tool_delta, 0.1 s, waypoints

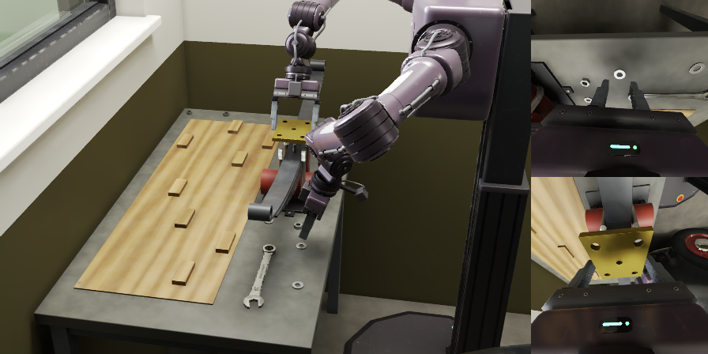R 67 778 1698, -9 90 -43, 98 0 -19, 92. L 91 938 1464, -29 95 9, -30 0 -95, 38. Base. Camera 988, 0 48 88, 100 1 0

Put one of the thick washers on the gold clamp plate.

R495505507500500500490 L500499500500499500500 B500500500
